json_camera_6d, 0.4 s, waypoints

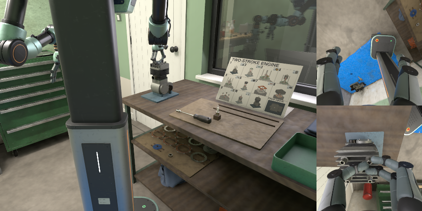R 2 -272 1393, 2 91 40, -70 30 -64, 0, tips 0 -9 130, 12 11 132, -12 -2 126. L -476 -137 1106, 3 92 39, 100 -2 -3, 126, tips 0 75 145, 12 -74 147, -12 -74 147. Base. Camera 540, -2 -92 -40
{"right": {"position": [0.002, -0.272, 1.393], "rotation": [0.709, 0.268, -0.652, -0.704, 0.302, -0.642], "gripper": 0.000, "thumb": [0.000, -0.009, 0.130], "index": [0.012, 0.011, 0.132], "middle": [-0.012, -0.002, 0.126]}, "left": {"position": [-0.476, -0.137, 1.106], "rotation": [0.020, -0.394, 0.919, 0.999, -0.018, -0.029], "gripper": 0.126, "thumb": [0.000, 0.075, 0.145], "index": [0.012, -0.074, 0.147], "middle": [-0.012, -0.074, 0.147]}, "base": [0.000, 0.000, 0.000]}

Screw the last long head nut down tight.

{"right": {"position": [0.009, -0.270, 1.393], "rotation": [-0.179, 0.398, -0.900, -0.984, -0.047, 0.175], "gripper": 0.000, "thumb": [0.000, 0.008, 0.116], "index": [0.012, -0.010, 0.119], "middle": [-0.012, -0.008, 0.122]}, "left": {"position": [-0.475, -0.137, 1.106], "rotation": [0.021, -0.394, 0.919, 0.999, -0.019, -0.030], "gripper": 0.126, "thumb": [0.000, 0.075, 0.145], "index": [0.012, -0.074, 0.147], "middle": [-0.012, -0.074, 0.147]}, "base": [0.000, 0.000, 0.000]}
